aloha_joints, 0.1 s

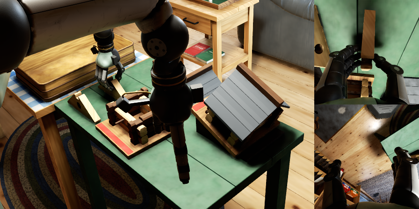R joints 136 51 -132 118 -75 23 59, 466 -302 1161, 0 0 -100, 0 100 0, 126, tips 0 -75 145, 23 74 147, 0 74 147, -23 74 147. L joints 86 81 -123 107 -55 -11 -37, 351 479 865, -1 1 -100, 86 51 -1, 24, tips 0 22 145, 23 -19 147, 0 -20 147, -23 -20 147. Torso joints 851. Base. Camera 385 -899 1680, 8 82 -57, 98 -16 -10
[1.496, 1.419, -2.148, 1.860, -0.955, -0.188, -0.653, 0.19, 0.000, 0.022, 0.145, 0.023, -0.019, 0.147, 0.000, -0.020, 0.147, -0.023, -0.020, 0.147, 2.379, 0.891, -2.296, 2.051, -1.301, 0.395, 1.035, 1.00, 0.000, -0.075, 0.145, 0.023, 0.074, 0.147, 0.000, 0.074, 0.147, -0.023, 0.074, 0.147, 0.851, 0.000, 0.000, 0.000]

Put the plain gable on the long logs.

[1.509, 1.430, -2.136, 1.874, -0.980, -0.187, -0.649, 0.06, 0.000, 0.011, 0.141, 0.023, -0.015, 0.145, 0.000, -0.016, 0.145, -0.023, -0.016, 0.145, 2.379, 0.891, -2.296, 2.051, -1.301, 0.395, 1.034, 1.00, 0.000, -0.075, 0.145, 0.023, 0.074, 0.147, 0.000, 0.074, 0.147, -0.023, 0.074, 0.147, 0.851, 0.000, 0.000, 0.000]
